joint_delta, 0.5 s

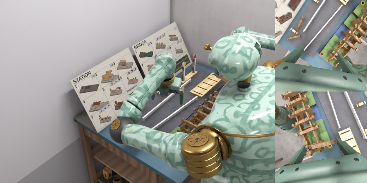R joints 122 104 -108 123 136 -103 -28, 339 -413 180, 7 33 -94, 98 -19 1, 98. L joints 83 6 -62 107 122 -135 75, 422 -57 232, 12 -23 -96, -92 -40 -2, 110. Torso joints 276. Base. Camera -203 788 1037, 55 -59 -59, -75 -66 -5

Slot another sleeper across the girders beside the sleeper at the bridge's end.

R499543454577471509450495 L500500500501499500500500 B500500500
